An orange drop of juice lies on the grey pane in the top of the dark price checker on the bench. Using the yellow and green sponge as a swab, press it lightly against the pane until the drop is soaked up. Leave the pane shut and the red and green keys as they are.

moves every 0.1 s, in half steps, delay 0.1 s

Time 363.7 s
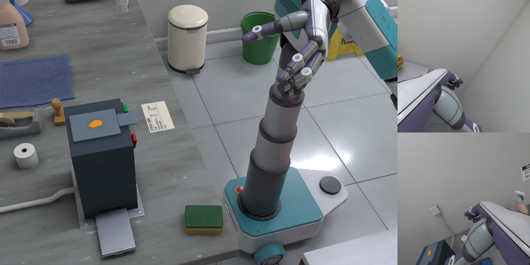C546 R465635520487543411401496512093t515490622i521603619m504605623r487605619l472601598e492664626 L531608397414538465462498592093t515510622i521397619m504395623r487394619l472399598e619647419

hold
L499514501t500496500i500503501m500504500r500504500l500502501
L494540503501502496500t500495500i500504501m500505500r500505500l500503502
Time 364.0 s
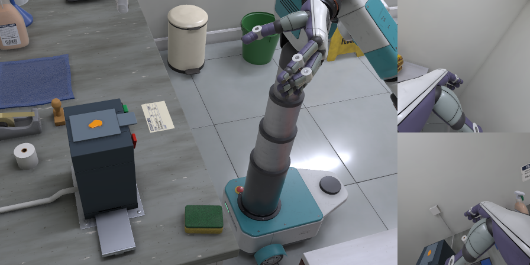C546 R465635520487543411401496512093t515490622i521603619m504605623r487605619l472601598e492664626 L531609397414538465462498592093t515509622i521397619m504396623r487396620l472399599e619648419

L489564503501504490500t500495500i500504501m500505500r500505500
L487578502499504486500t500495500m500505500r500505500
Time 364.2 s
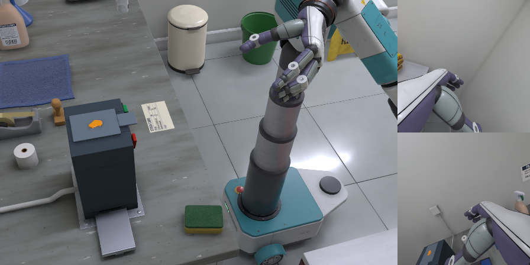C546 R465635520487543411401496512093t515490622i521603619m504605623r487605619l472601598e492664626 L530616397415541467463499593090t515505622i521400620m504400623r488399620l472401600e619653419

R501498501 L487588505501506482500t500496500m500504500r500504500l500503501
L486594509502508477500l500503502e510544512
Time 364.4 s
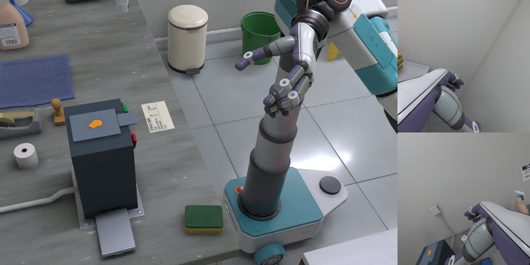C546 R465635520487543411401496512093t515490622i521603619m504605623r487605619l472601598e492664626 L529623397417545468464501593086t515503622i521401620m504402623r488402620l472402600e619656420

L488596510502508477500i500501501l500502501e515536514
L488596510502508477500t500499500i500504501
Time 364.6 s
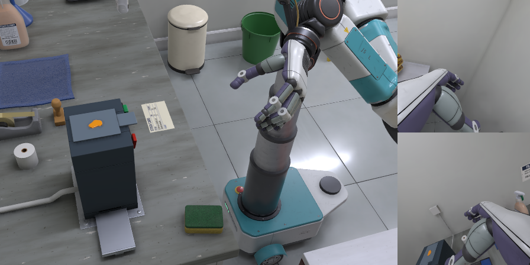C546 R465635520487543411401496512093t515490622i521603619m504605623r487605619l472601598e492664626 L528634399420553471468504595084t515501622i521401620m504403623r488403620l472404601e620661421

L488598513503510476500i500503501
L489598515503510476500
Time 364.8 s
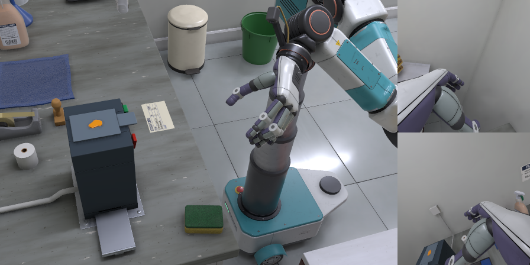C546 R465635520487543411401496512093t515490622i521603619m504605623r487605619l472601598e492664626 L526648400425562475472506596082t515501622i521404621m504403623r488403620l472404602e622667424

L492596514502508477500e516518512
L494596516500508476500e517508508
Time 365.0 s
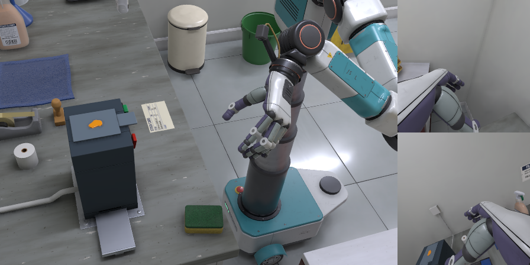C546 R465635520487543411401496512093t515490622i521603619m504605623r487605619l472601598e492664626 L525660402430568477476507597082t515501622i521404621m504403623r488403620l472404602e624669425

L492598517500508476500e512504505
L492598517502508477500e509500502
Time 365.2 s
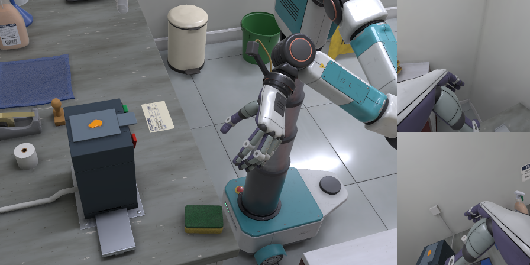C546 R465635520487543411401496512093t515490622i521603619m504605623r487605619l472601598e492664626 L524671404437575480480509597082t515501622i521404621m504403623r488403620l472404602e625670426

L492596517502508477500e507494498
L495596517503508476500e498490496
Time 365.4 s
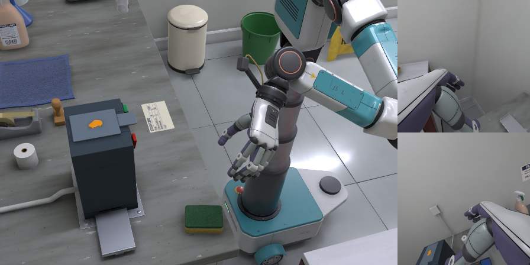C546 R465635520487543411401496512093t515490622i521603619m504605623r487605619l472601598e492664626 L524682406443580482484510598082t515501622i521404621m504403623r488403620l472404602e626669426

L494596519503508476500e491486492
L494598519502508477500e484482488
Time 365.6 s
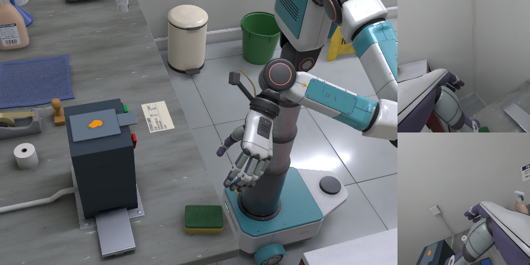C546 R465635520487543411401496512093t515490622i521603619m504605623r487605619l472601598e492664626 L523693408450585485488511599082t515501622i521404621m504403623r488403620l472404602e625667425

L492596517502510477500
L492596514502508477500
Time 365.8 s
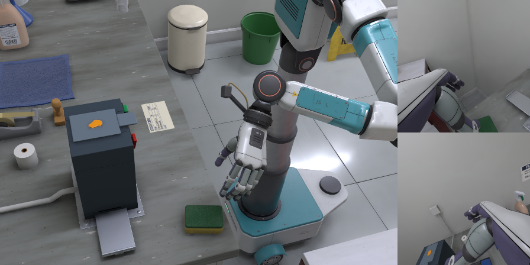C546 R465635520487543411401496512093t515490622i521603619m504605623r487605619l472601598e492664626 L523704410457589487492511599082t515501622i521404621m504403623r488403620l472404602e622666424

L492590514501508482500
L491582513501506487500
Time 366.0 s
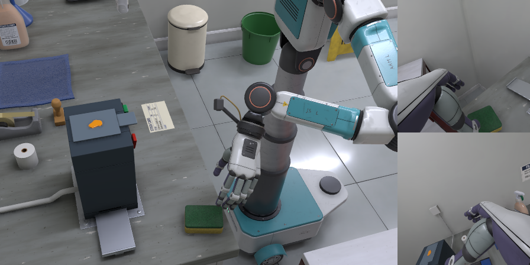C546 R465635520487543411401496512093t515490622i521603619m504605623r487605619l472601598e492664626 L522715411464592488496511599082t515501622i521404621m504403623r488403620l472404602e619671425

L492566509502502491500
L492552506
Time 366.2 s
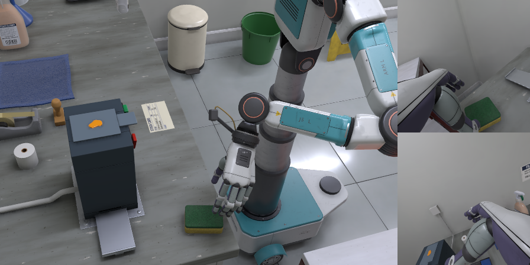C546 R465635520487543411401496512093t515490622i521603619m504605623r487605619l472601598e492664626 L521723412467594489497511599082t515501622i521404621m504403623r488403620l472404602e617677427

L494532503500502500500
L499512501
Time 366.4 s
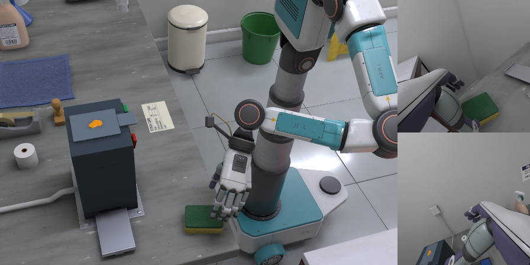C546 R465635520487543411401496512093t515490622i521603619m504605623r487605619l472601598e492664626 L520727413467594489498510599082t515501622i521404621m504403623r488403620l472404602e617680428

L500502500500500500500
hold
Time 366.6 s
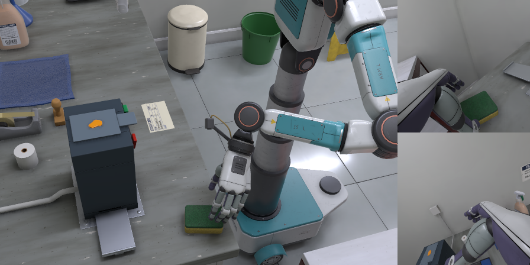C546 R465635520487543411401496512093t515490622i521603619m504605623r487605619l472601598e492664626 L520727413467594489498510599082t515501622i521404621m504403623r488403620l472404602e617680428

hold
L497512500
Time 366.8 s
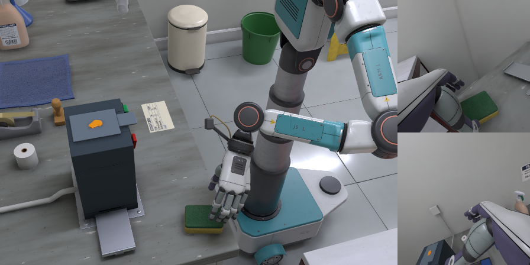C546 R465635520487543411401496512093t515490622i521603619m504605623r487605619l472601598e492664626 L520727413467594489498510599082t515501622i521404621m504403623r488403620l472404602e617680428

L489534500500502500500
L482552499e484532515
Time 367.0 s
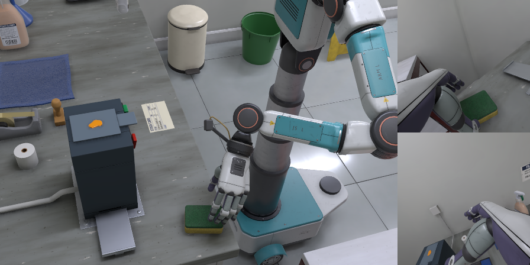C546 R465635520487543411401496512093t515490622i521603619m504605623r487605619l472601598e492664626 L519731413467594490498510599082t515501622i521404621m504403623r488403620l472404602e616683430

L477558495e479534516
L480552495
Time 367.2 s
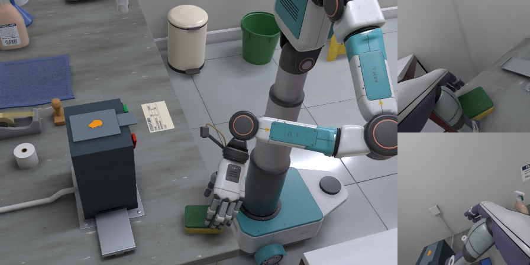C546 R465635520487543411401496512093t515490622i521603619m504605623r487605619l472601598e492664626 L516737412467594490499510599082t515501622i521404621m504403623r488403620l472404602e613686431

L487540496
L493522499
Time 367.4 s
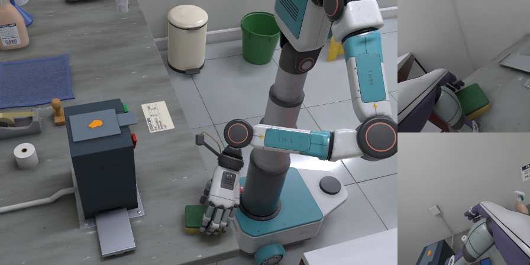C546 R465635520487543411401496512093t515490622i521603619m504605623r487605619l472601598e492664626 L515742412467594490499510599082t515501622i521404621m504403623r488403620l472404602e612690433

L497508500
hold
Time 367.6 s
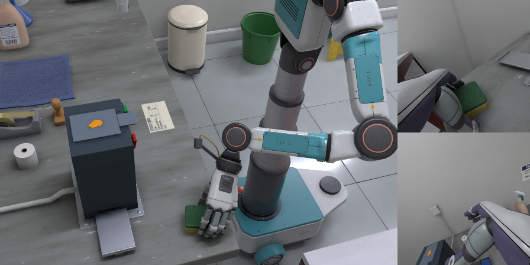C546 R465635520487543411401496512093t515490622i521603619m504605623r487605619l472601598e492664626 L514743412467594490499510599082t515501622i521404621m504403623r488403620l472404602e612690433

hold
hold
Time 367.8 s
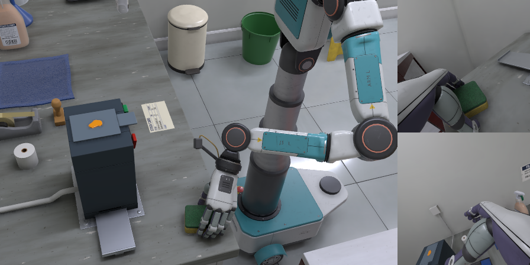C546 R465635520487543411401496512093t515490622i521603619m504605623r487605619l472601598e492664626 L514743412467594490499510599082t515501622i521404621m504403623r488403620l472404602e611690434

Lt500496500i500503501m500504500r500503500l500503501
Lt500493500i500507501m500507500r500507500l501506502
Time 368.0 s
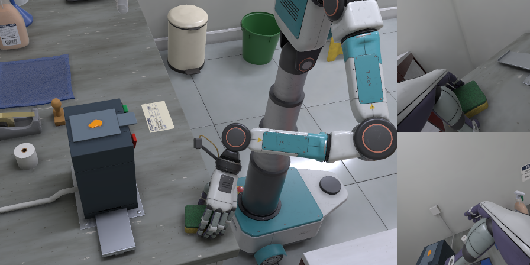C546 R465635520487543411401496512093t515490622i521603619m504605623r487605619l472601598e492664626 L514743412467594490499510599080t515500622i521405622m504404623r488404620l472405602e611690434

Lt500490500i500510501m500510500r500510500l501508503
Lt500490500i500509501m500510500r500510500l500505502
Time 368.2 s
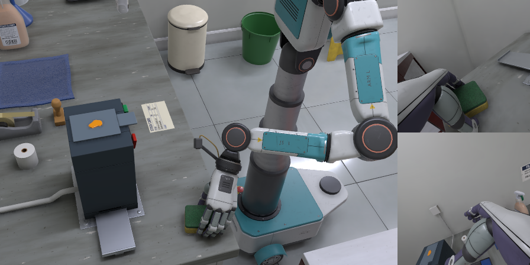C546 R465635520487543411401496512093t515490622i521603619m504605623r487605619l472601598e492664626 L514743412467594490498510599068t515494622i521411623m504410623r488410620l472410604e611690434

Lt500498500m500501500r500507500l500505502
Lt500504500i500504500m500501500r500500499l500497499
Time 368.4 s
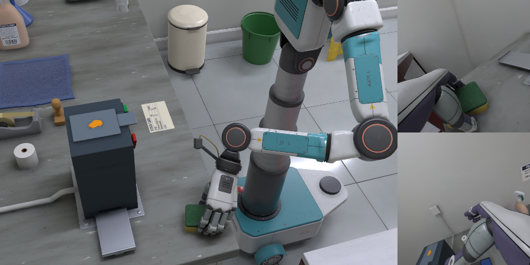C546 R465635520487543411401496512093t515490622i521603619m504605623r487605619l472601598e492664626 L514743412467594490498510599062t515491622i521415623m504414623r488415620l472413605e611690434

Lt500501500m500503500r500502500l500499500
Lt500497500l500502501
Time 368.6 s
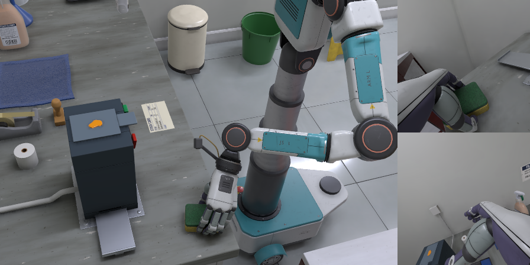C546 R465635520487543411401496512093t515490622i521603619m504605623r487605619l472601598e492664626 L514743412467594490498510599064t515494622i521417623m504415623r488415619l472411604e611690434

Lt500495500
Lt500495500i500502500l500504501
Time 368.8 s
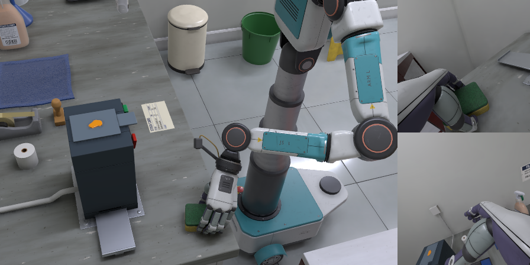C546 R465635520487543411401496512093t515490622i521603619m504605623r487605619l472601598e492664626 L514743412467594490498510599061t516492622i521417623m504416623r488417620l472414605e611690434

Lt500494500i500505501m500502500r500504500l500505501
Lt500491499i500507500m500503499r500507500l500507502
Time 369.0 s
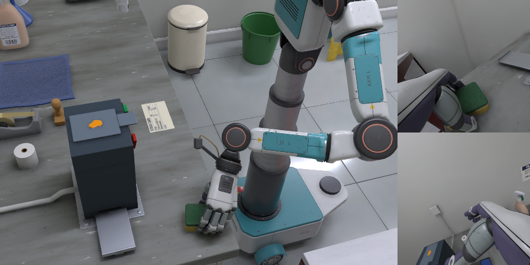C546 R465635520487543411401496512093t515490622i521603619m504605623r487605619l472601598e492664626 L514743412467594490499510599059t516491622i521418623m504417623r488418620l472417606e611690434

L500486500i500507500r500507500
L499466501m500502500
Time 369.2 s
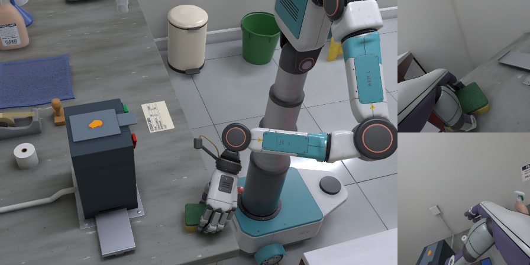C546 R465635520487543411401496512093t515490622i521603619m504605623r487605619l472601598e492664626 L514742412467594490498510599054t516489622i521421623m504419622r488421620l472421607e612690433

L494444503i500505500m500502501r500504500l501503501
L490430507500502500500t499496500i500504500r500504500l501503500
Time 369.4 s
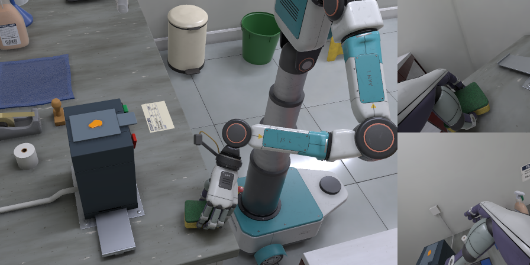C546 R465635520487543411401496512093t515490622i521603619m504605623r487605619l472601598e492664626 L514737412467594490499510599051t516487622i521421623m504420623r487423620l472422607e611688432

L485416511500504500500i500504500m500502500r500505500l500504500e486472479
L481406512500506500500e482468478
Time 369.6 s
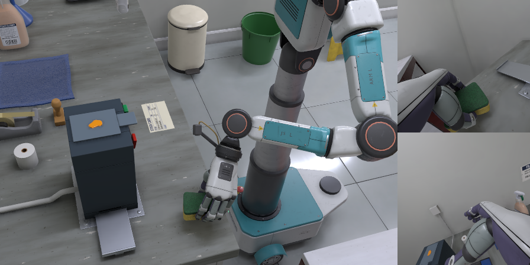C546 R465635520487543411401496512093t515490622i521603619m504605623r487605619l472601598e492664626 L512728413467594490500510599051t516488623i521422623m504421623r487424620l472424607e610685430

L478402512500508500500i500504500m500502500r500505499l500503501e477472481
L475402515500510500500e474476484
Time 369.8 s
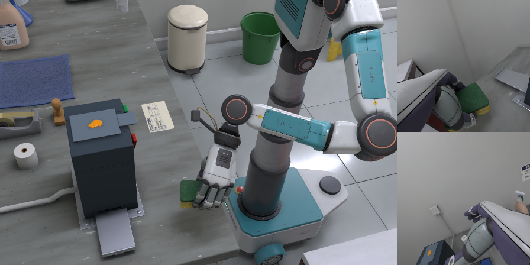C546 R465635520487543411401496512093t515490622i521603619m504605623r487605619l472601598e492664626 L510717415466594491503511599051t516488623i521422623m504422623r487426620l472426607e607682428

L472402515500512500500e467478486
L471402514500512500500i500504500m500502500r500504500l500502500e460482487
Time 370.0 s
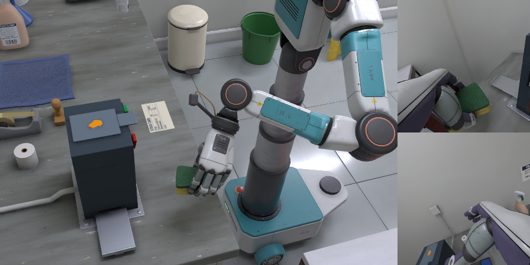C546 R465635520487543411401496512093t515490622i521603619m504605623r487605619l472601598e492664626 L506706416466594492507511599050t516488623i521423623m504422623r487427619l472426608e604680426

L467404515500510500500e452486491
L462406517500510500500l500502500
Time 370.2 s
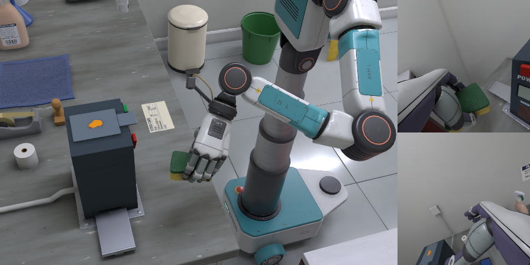C546 R465635520487543411401496512093t515490622i521603619m504605623r487605619l472601598e492664626 L503695418466594494511511599050t516488623i521424623m504423623r487428620l472427608e598678425

L455408516500512500500t499495499i500504500m500502500r501504500l501502500
L448414518500512500500
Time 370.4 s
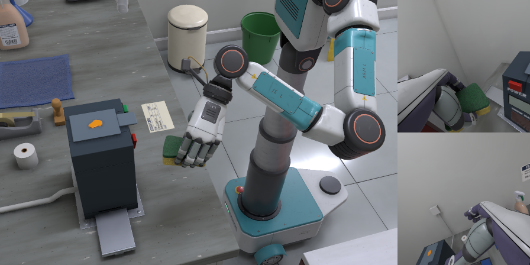C546 R465635520487543411401496512093t515490622i521603619m504605623r487605619l472601598e492664626 L498685420466594495516511598049t516488623i521424623m504424623r487428620l472428608e591677425

L437422518501510501500
L429432521501510501500t499495499i500504499r500504499l500502500
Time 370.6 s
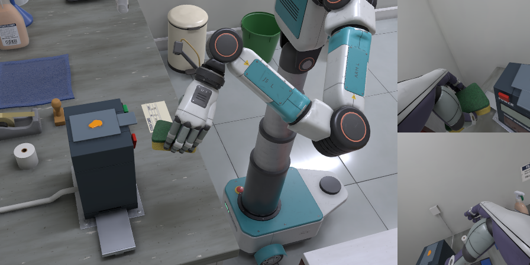C546 R465635520487543411401496512093t515490622i521603619m504605623r487605619l472601598e492664626 L491676422466594497519510598048t516488623i521424623m504424623r488429620l473428608e581676426

L417446524500510500500
L410460526499510501500
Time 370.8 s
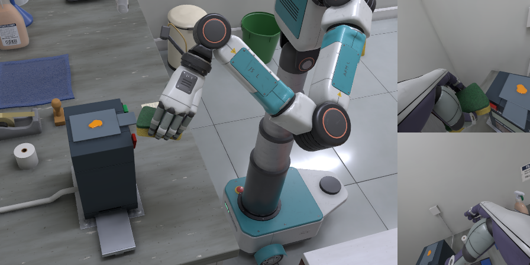C546 R465635520487543411401496512093t515490622i521603619m504605623r487605619l472601598e492664626 L482670425466594499523510597048t517487623i521425623m504424623r487430620l472429608e570674428

L408474526499512501500i500504500
L406488528499512501500e428482531
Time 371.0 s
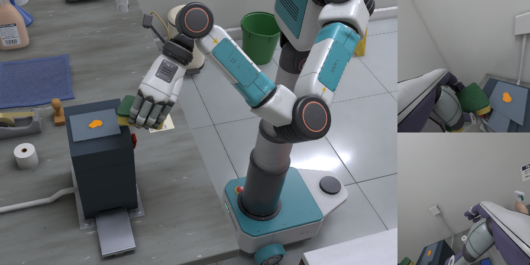C546 R465635520487543411401496512093t515490622i521603619m504605623r487605619l472601598e492664626 L472667428466594500528510596048t517487623i521425623m504424623r487430620l472429608e560672432

L412498528499508501500e435484532
L420504524500506503500
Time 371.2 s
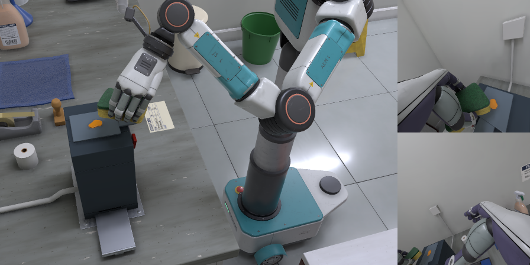C546 R465635520487543411401496512093t515490622i521603619m504605623r487605619l472601598e492664626 L462666431466594501531511594047t517487623i521425623m504424623r487430620l472429608e553670436

L434508518
L450510516
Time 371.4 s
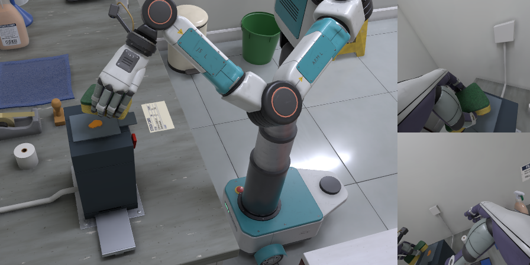C546 R465635520487543411401496512093t515490622i521603619m504605623r487605619l472601598e492664626 L454667433466594502532510594047t517487623i521425623m504425623r487430620l472429608e547669439

L469506510500500500500
hold
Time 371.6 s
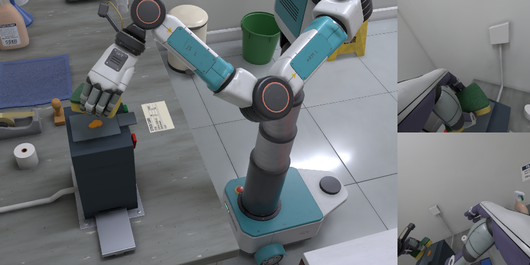C546 R465635520487543411401496512093t515490622i521603619m504605623r487605619l472601598e492664626 L450668434466594502532510594047t517487623i521425623m504425623r487430620l472429608e544668442

L500500500
hold
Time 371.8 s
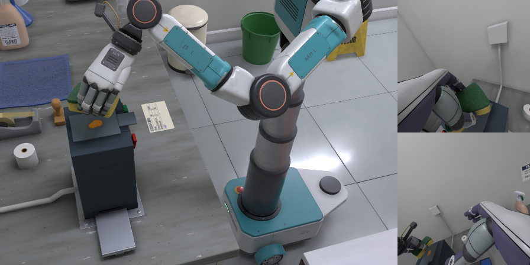C546 R465635520487543411401496512093t515490622i521603619m504605623r487605619l472601598e492664626 L450668434466594502533510594047t517487623i521425623m504425623r487430620l472429608e544668442

hold
L501514499
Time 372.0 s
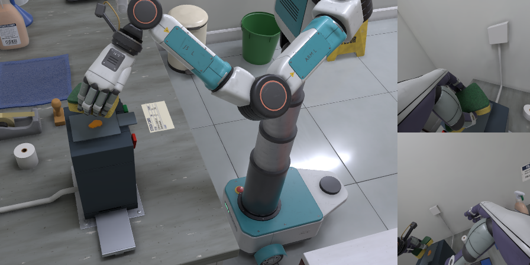C546 R465635520487543411401496512093t515490622i521603619m504605623r487605619l472601598e492664626 L450668434466594502532510594047t517487623i521425623m504425623r487430620l472429608e544668442

L501538496
L501548493
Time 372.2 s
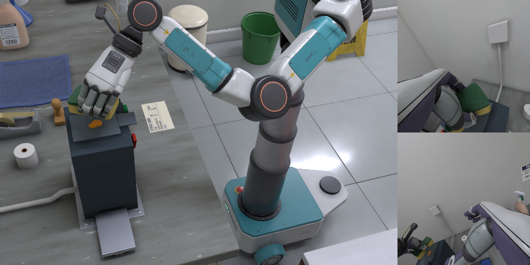C546 R465635520487543411401496512093t515490622i521603619m504605623r487605619l472601598e492664626 L450672434466594502532510594047t517487623i521425623m504425623r487430620l472429608e545670442

L501542496
L500528500
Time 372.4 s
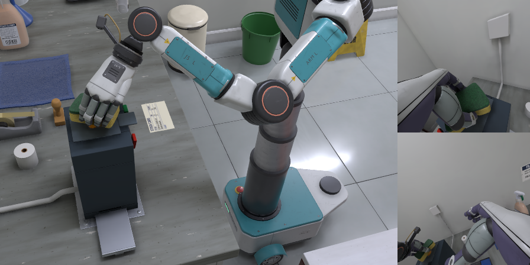C546 R465635520487543411401496512093t515490622i521603619m504605623r487605619l472601598e492664626 L450677433466594502532510594047t517487623i521425623m504425623r487430620l472429608e547673442

L501514501
L501506501
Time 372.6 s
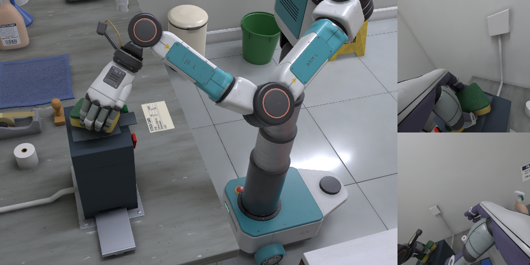C546 R465635520487543411401496512093t515490622i521603619m504605623r487605619l472601598e492664626 L450679433466594502532510594047t517487623i521425623m504425623r487430620l472429608e547674442

L501504501
hold
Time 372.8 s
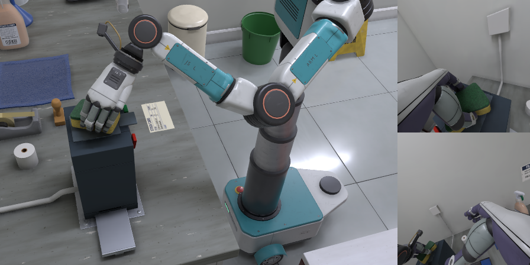C546 R465635520487543411401496512093t515490622i521603619m504605623r487605619l472601598e492664626 L450679433466594502532510594047t517487623i521425623m504425623r487430620l472429608e548674442

L500502500
hold
